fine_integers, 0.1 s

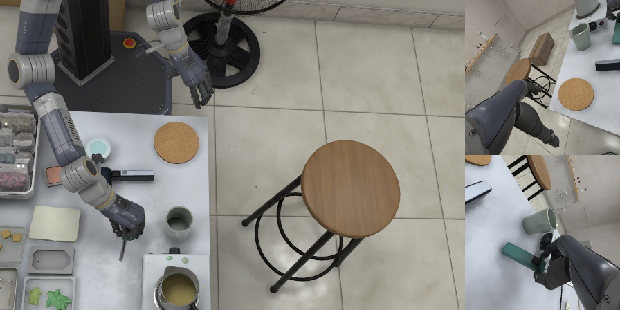R 593 -447 72, 32 -32 -89, 76 65 4, 14, tips 15 26 124, 15 66 126, 6 44 71, -10 40 64, -22 39 58. L 421 -81 146, 0 0 -100, -100 0 0, 96, tips 15 12 123, 21 -106 124, 4 -106 125, -13 -107 122, -28 -104 102. Camera 873 -707 1560, -15 38 -91, 72 68 16
59343,-44691,7236,11328,24493,-2206,1414,1482,2553,12420,1548,6561,12581,615,4373,7142,-968,4033,6410,-2154,3939,5798,42080,-8091,14621,22220,-22205,-45,9600,1502,1197,12309,2112,-10565,12424,401,-10618,12530,-1256,-10690,12154,-2816,-10435,10223

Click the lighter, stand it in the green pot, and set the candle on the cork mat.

59418,-44618,8322,11116,24402,-2146,0,1632,3353,12270,1598,5811,12331,615,4373,6942,-968,4033,6160,-2054,3989,5648,42067,-8080,14624,22221,-22206,-22,9600,1502,1197,12309,2112,-10565,12424,401,-10618,12530,-1256,-10690,12154,-2816,-10435,10223
